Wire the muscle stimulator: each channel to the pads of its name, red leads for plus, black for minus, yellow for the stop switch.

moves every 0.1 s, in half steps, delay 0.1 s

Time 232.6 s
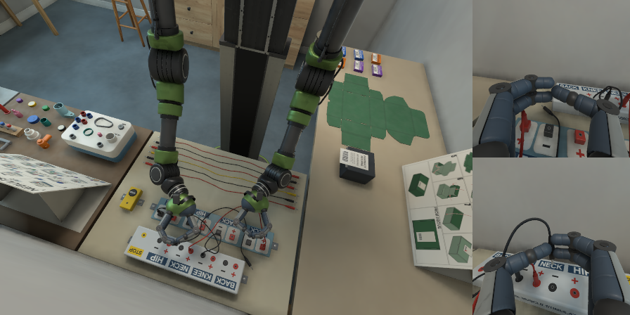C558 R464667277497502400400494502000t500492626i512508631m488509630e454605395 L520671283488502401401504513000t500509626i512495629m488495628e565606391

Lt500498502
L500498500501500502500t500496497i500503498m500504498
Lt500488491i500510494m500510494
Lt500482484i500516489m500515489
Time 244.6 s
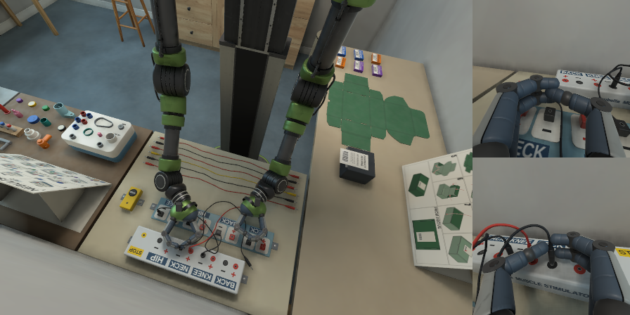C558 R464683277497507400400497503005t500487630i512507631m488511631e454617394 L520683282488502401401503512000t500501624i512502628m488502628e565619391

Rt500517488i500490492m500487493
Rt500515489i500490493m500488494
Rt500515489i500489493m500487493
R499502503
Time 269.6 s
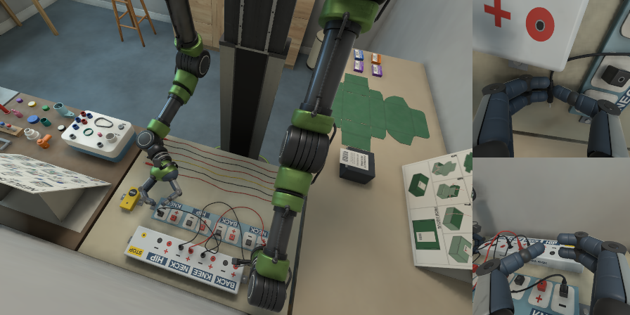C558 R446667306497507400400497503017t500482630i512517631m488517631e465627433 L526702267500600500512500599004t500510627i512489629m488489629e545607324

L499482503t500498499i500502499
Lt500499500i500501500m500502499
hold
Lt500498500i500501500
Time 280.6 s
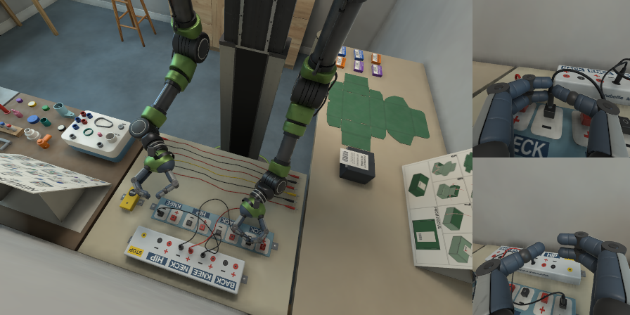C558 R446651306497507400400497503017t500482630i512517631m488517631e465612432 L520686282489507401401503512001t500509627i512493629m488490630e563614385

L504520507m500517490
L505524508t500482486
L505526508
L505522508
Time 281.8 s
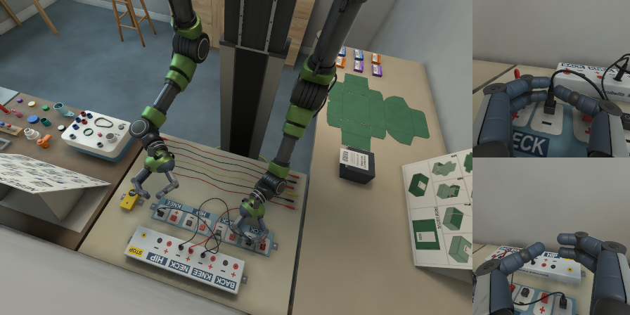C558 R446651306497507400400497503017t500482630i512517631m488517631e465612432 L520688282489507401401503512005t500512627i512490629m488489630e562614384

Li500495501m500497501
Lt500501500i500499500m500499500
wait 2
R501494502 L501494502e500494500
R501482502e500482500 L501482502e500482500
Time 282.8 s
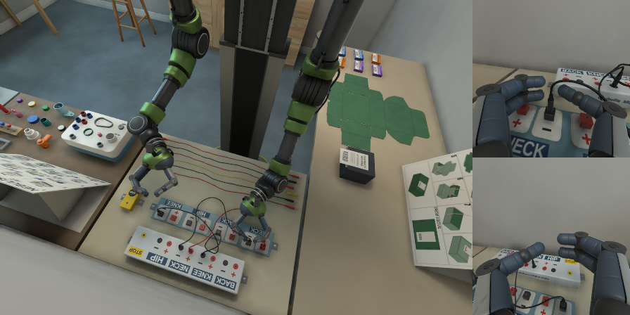C558 R446646306497507400400497503017t500482630i512517631m488517631e465607433 L520683282489507401401503512018t500518630i512483630m488483631e562610384

hold
hold
hold
R497504507502498503500 L501488509497502499500
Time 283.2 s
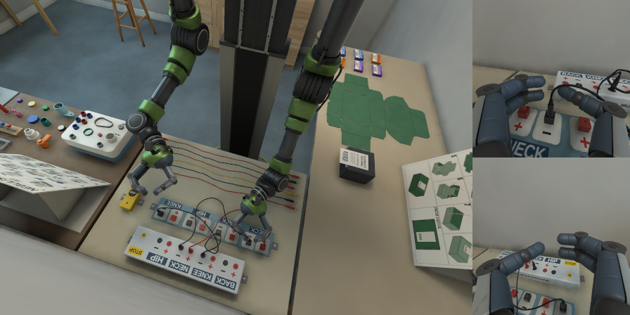C558 R446644306497507400400497503017t500482630i512517631m488517631e465604432 L520681282489507401401503512018t500518629i512483630m488483631e562607383

R493508511504496510500 L502474518494504501500
R489516516507494515500 L504452533487508501500
R488522522510492520500 L508438542483512499500
R484526527513490525500 L515440543480518494500
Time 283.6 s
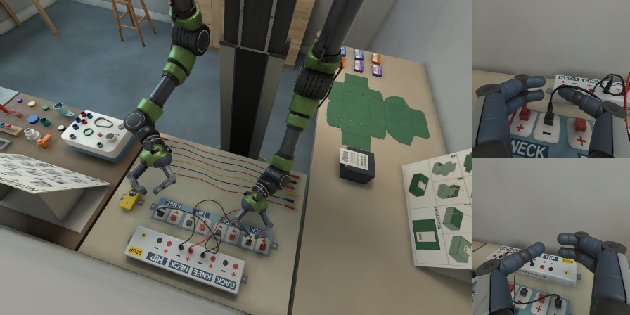C558 R445646307499510400400491500017t500482630i512517631m488517631e466604432 L520676285486502401401504514018t500518629i512483630m488483631e563607388

R482528528514490526500 L522454538481524488500
R480530529515488528500 L527476528487528482500
R479532527518488529500 L529492520492530476500
R479532527518486529500 L530504514497532473500
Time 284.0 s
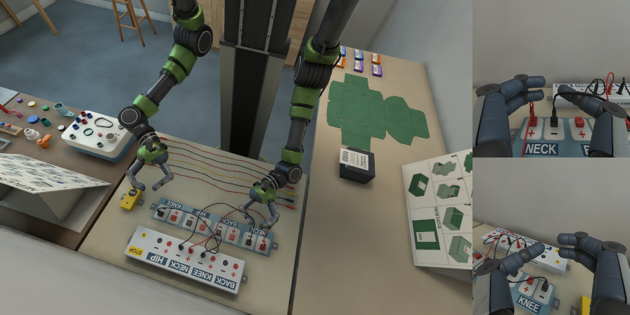C558 R442651312503518402403476493017t500482630i512517631m488517631e468604431 L523668291472494404405513527018t500518629i512483630m488483631e564606397

R479530527520486528500 L531506511501532468500
R479530527520486528500 L528506511503530467500
R479530527521486527500 L526506512507530465500t500499500
R482528528520484525500 L524506511508528467500
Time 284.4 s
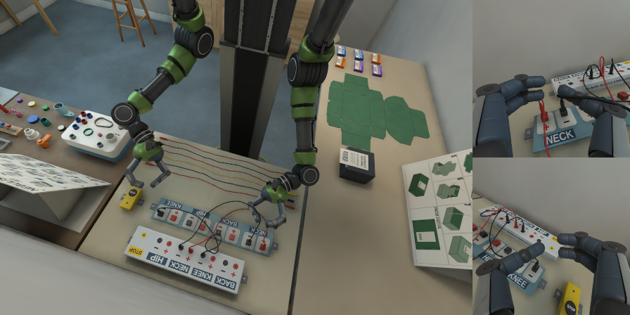C558 R439656316507528404409463483017t500482630i512517631m488517631e469604430 L527669293456500410414527543018t500518629i512483630m488483631e560605398

R481528526522484524500 L522504510509528466500
R483528525524484523500 L520504509509526466500
R483528525524484523500 L519504507509526466500
R483528525524484523500 L519504507509526466500
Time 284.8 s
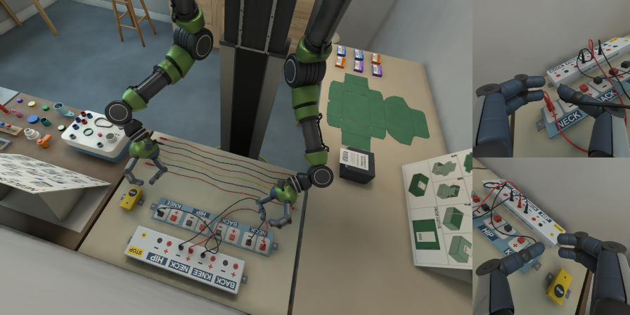C558 R435662321511544411418453467017t500482630i512517631m488517631e468605428 L531671295442516420431542559017t500517630i512483630m488483631e557605398

R483526525524484523500 L518502505511526465500
R484526524524484523500 L516500507510524463500
R484526524524484520500 L516502507510524463500t500501500
R484526524524484520500 L519506512513522464500
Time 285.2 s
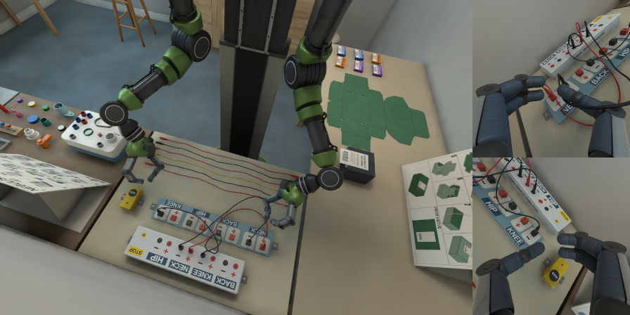C558 R432667325513557419429448452017t500482630i512517631m488517631e467605426 L534672296436534431451551571017t500517630i512483630m488483631e557606397

R484526527526484519500 L523510514514520463500
R485526528526484519500 L529518520517518463500
R483526534528486518500 L532522525519516462500
R482528539531486519500 L536524527522514463500
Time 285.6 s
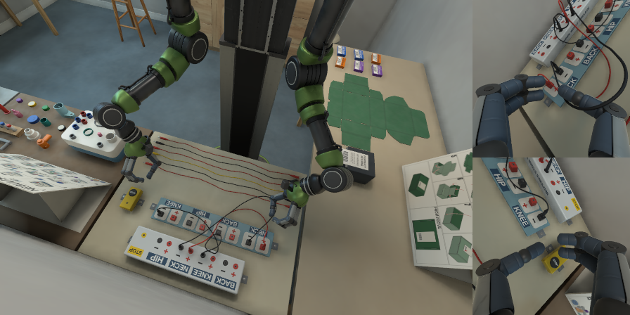C558 R429672330513570430440449438017t500482630i512517631m488517631e464606424 L538675299438553443472553580018t500518630i512483630m488483631e558606396

R483528544531488519500 L536524527522514463500
R482530547532488518500 L536524527522514463500
R483530548531488516500 L535524525522514463500
R481530549533488515500 L534524524522514463500
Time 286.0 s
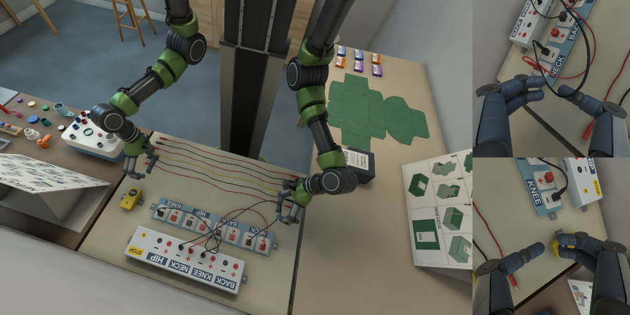C558 R426678338510583445450456425017t500482630i512517631m488517631e463606423 L545679304447572456490547588018t500518630i512483630m488483631e559606394

R482530547533490515500 L532524525522514463500
R484528546533490515500 L532524525522512463500
R484528543532490513500 L530522526521512461500
R484528543534488512500 L529524524522512463500
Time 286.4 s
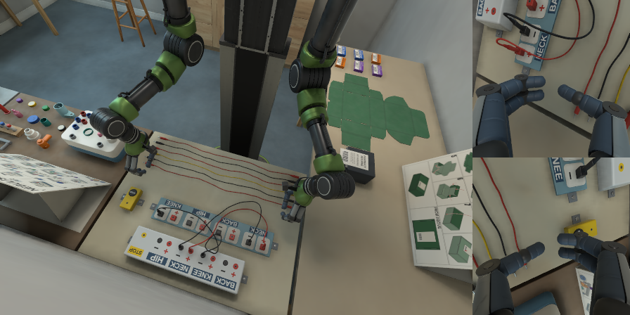C558 R423683346505592462459468415017t500482630i512517631m488517631e461606421 L551684308462587469506536593018t500518630i512483630m488483631e560606392

R486530542532490510500 L529526524522514463500
R489532542533490508500 L528530525524514466500
R489532540532490506500 L526530526524514466500
R492532536531490504500 L525532525525512468500
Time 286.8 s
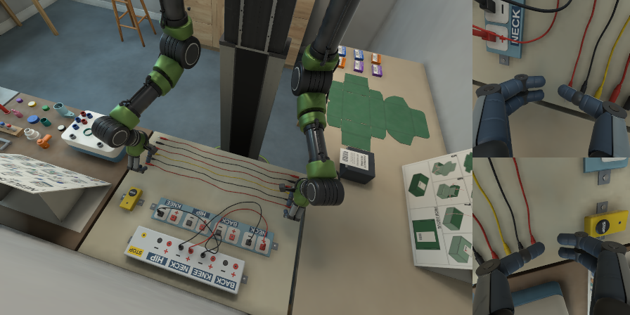C558 R421689353502598481466483408017t500482630i512517631m488517631e459607418 L556689312480597484520520596018t500518630i512483630m488483631e561607388

R494530532528492504500 L522530524525512468500
R497524525524494504500 L519524519520510476500
R498518520517496504500 L511516514514508482500
L508508509508504490500
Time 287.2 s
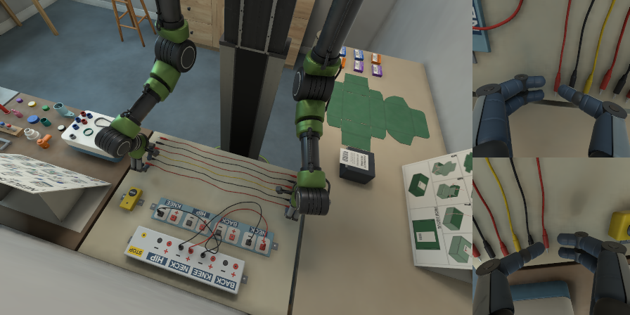C558 R420694359500600497470497405017t500482630i512517631m488517631e456607413 L560694316497600498529503596018t500518630i512483630m488483631e562607382

R500504507504498500500
L502500503
hold
hold
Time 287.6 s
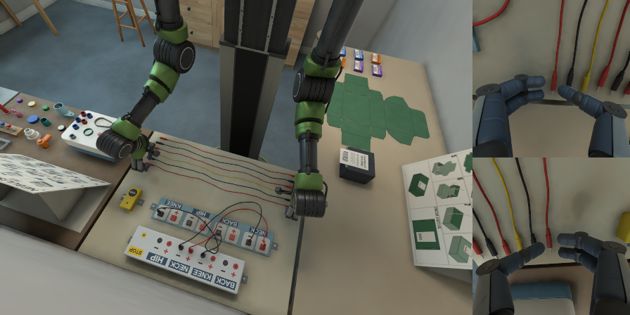C558 R420695360500600500471500404017t500482630i512517631m488517631e455607412 L561695317500600500530500595018t500518630i512483630m488483631e561607380

hold
hold
hold
R500500500
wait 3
R502514503 L499514503
R503526505500502500500 L500526504
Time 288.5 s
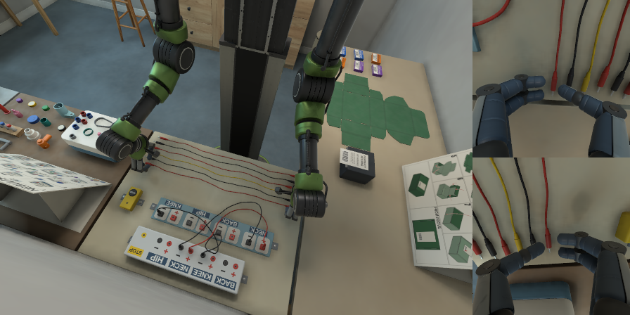C558 R419695360500600500472500404017t500482630i512517631m488517631e455607411 L561695317500600500530500595018t500518630i512483630m488483631e561607380

R504530507 L500532504
R502528503 L500528504
R502526503 L500526504
R501528502 L502526503
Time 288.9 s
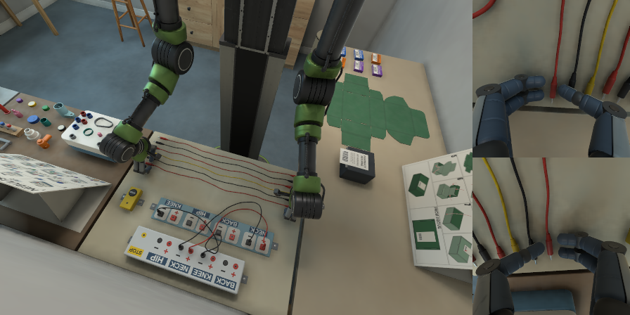C558 R420700360500600501471501404017t500482630i512517631m488517631e454607410 L561700317500600500530500595018t500518630i512483630m488483631e561607378

R501522502 L501522502
R500518500498500501500t500503501i500496500m500495500 L500520500t500497501i500504500m500504500
R500518500i500495500
Li500504501m500504501
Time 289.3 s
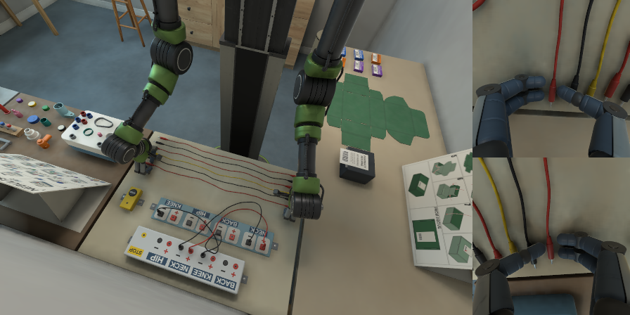C558 R420702361500600500471500404014t500484628i512515630m488515630e453606409 L561702318500600500530500595014t500516627i512485630m488484630e561606376

Rt500502502i500496501m500496501 Lt500498502i500504501m500504501
Rt500502502i500496501m500496501 Li500504501m500504501
Ri500496501m500496501 Lt500499503m500504501
Rt500497502i500496501m500496501 Lt500499503i500503501m500503501
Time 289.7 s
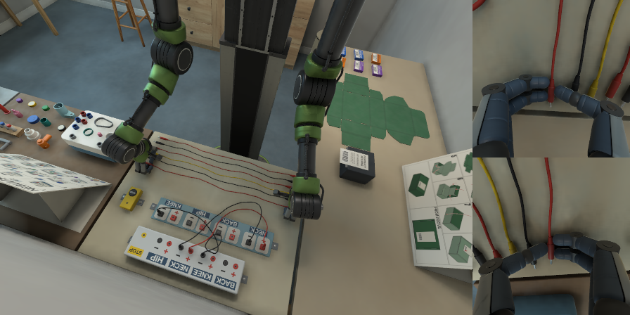C558 R420702360500600500471500404006t500487627i512510629m488510629e453607409 L561702317500600500530500595006t500513626i512489629m488489629e561607376

Rt500498502i500501501m500501501 Lt500504503i500503501m500499501
Rt500500501i500501500m500500501 Lt500502502i500499501m500499501
Rt500503500i500499499m500499499 Lt500500501i500501500m500501500
Lt500498501i500501500m500502500
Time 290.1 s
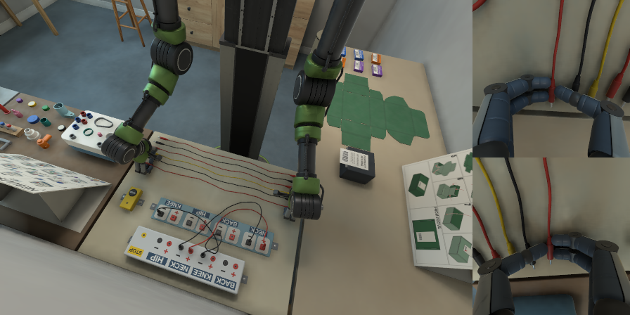C558 R420702360500600500471500404005t500487626i512509629m488509629e453607409 L561702317500600500530500595005t500513626i512491629m488490629e561607376

Rm500498500 Lt500498501i500502500
hold
R501510502 L499510503
R501506502 L499506503
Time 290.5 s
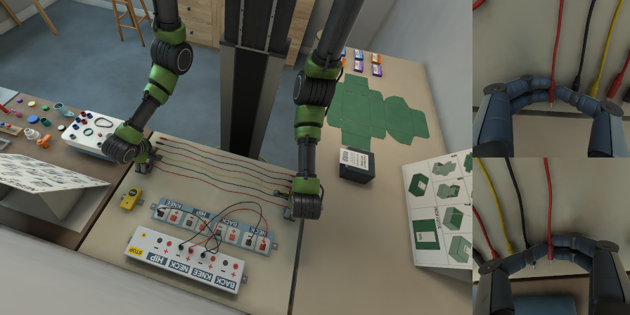C558 R420702360500600500471500404004t500488626i512509628m488509628e453607409 L561702317500600500530500595005t500512626i512491629m488490629e561607376

R501502502 L501504502
L501502502
R501500502
R501498502 L499500503t500498499m500503499
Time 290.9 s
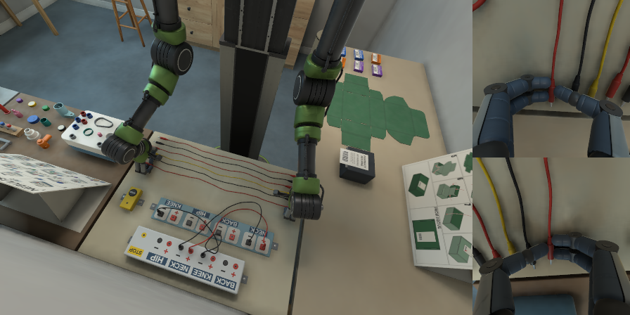C558 R420702360500600500471500404004t500488627i512509629m488509629e453607409 L561702317500600500530500595004t500512627i512491629m488490629e561607377

Rt500502500i500498500 L499498503i500503499
R501496502i500497499m500497499 L501496502
R501488502t500503499 L501490502
R501480502 L501480502t500497499
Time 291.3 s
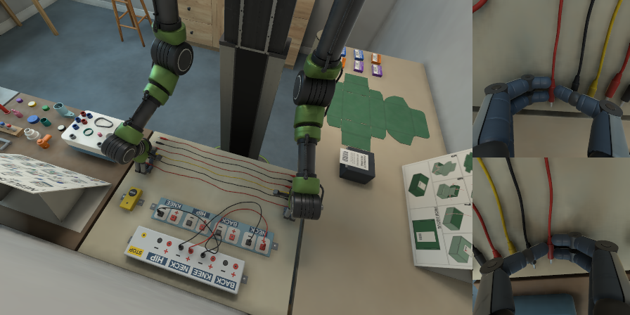C558 R420702360500600500471500404004t500488627i512509629m488509630e453607409 L561702317500600500530500595004t500512627i512491629m488491629e561607377

R501466502i500497499 L501466502
R501456502 L499456503
R501464502 L501464502
Rm500496499
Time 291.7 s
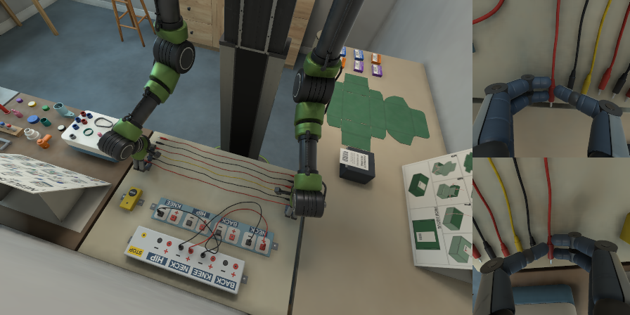C558 R420697360500600500471500404004t500488627i512509630m488509630e455607412 L561697317500600500530500595004t500512627i512491629m488491629e561607380

L501494502
hold
hold
hold
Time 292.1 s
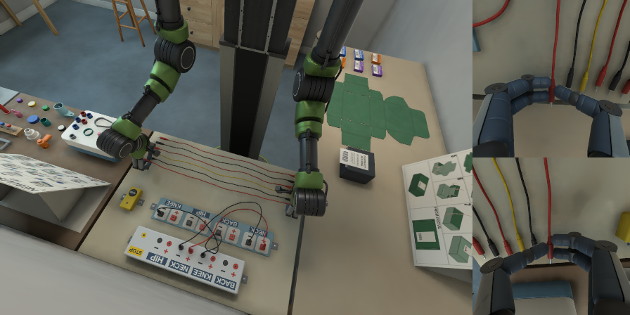C558 R420695360500600500471500404004t500488628i512509630m488509630e455607412 L561694317500600500530500595004t500512627i512491629m488491629e561607381

hold
hold
L501502502
hold
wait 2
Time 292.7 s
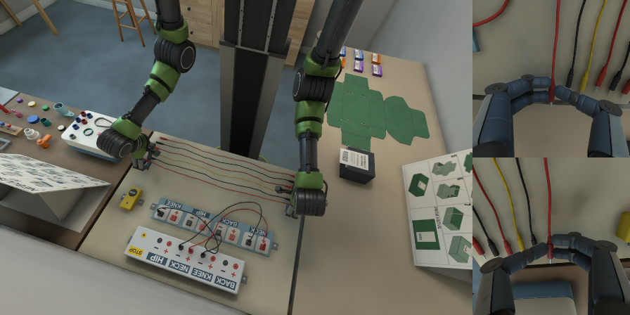C558 R420695360500600500471500404004t500488628i512509630m488508630e455607412 L561695317500600500530500595004t500512627i512491629m488491629e561607381

R500494496494502499500t500506497i500495498m500495497 L496494498497500502500t500495497i500504498m500504498
R501488490489502497500t500512492i500490495m500490494 L492488491493498507500t500488493i500509495m500510495
R499480479480506494500t500519485i500485490m500485489 L486478481485496514500t500482486i500514491m500515491
R501472471471508492500t500518487m500485490 L481470474479494520500t500483488i500515491m500515491
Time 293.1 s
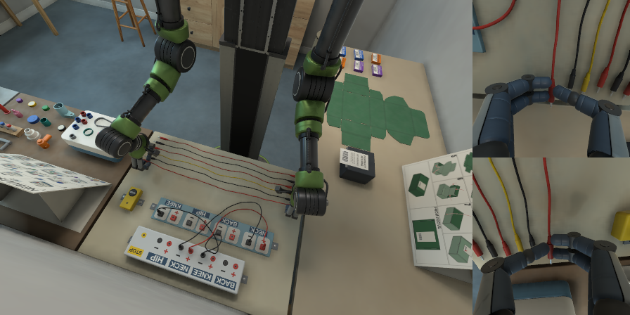C558 R420693359501600496470497405000t500490626i512507630m488508630e455607413 L560694316498600498529503596001t500510626i512492629m488491629e562607381

R500466462464510492500i500485490m500485490 L475462468475492525500t500487491i500514492m500514492
R501462457461510491500m500484490 L472458463475492528500t500486491
R503462456459510490500 L468458464474492530500t500486490i500514491m500515491
R506462456459510488500i500484489 L464462468475492532500t500485490i500515491
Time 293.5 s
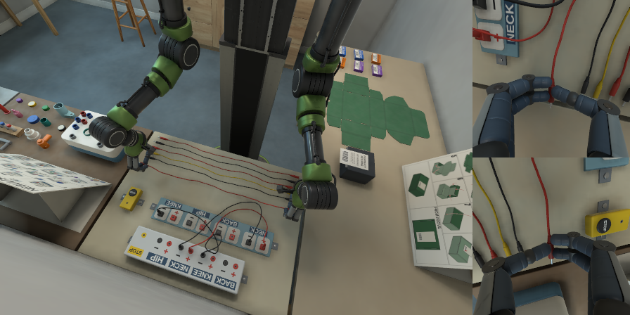C558 R420689353505598479465482408000t500491626i512508630m488508630e458607417 L556688311486598485524518595000t500509625i512492630m488492630e562607385

R512468462460510485500 L462468477476492534500
R516474469461512482500 L458474486479492534500t500484488i500516489m500516490
R521478473462512481500 L457476492480492536500
R526480477464512480500 L455478493483492537500
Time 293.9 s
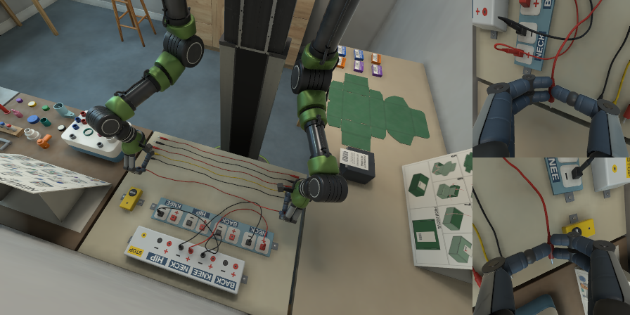C558 R422682344511588453456462419000t500491626i512507630m488508631e461606420 L548682306466589470513536592000t500509626i512492630m488492630e561607390

R526482477464512480500 L455480495483492537500
R527482476463514478500 L454480494484492538500
R527482476463514478500 L453480496484490538500
R527482476463514478500 L452478495484490538500
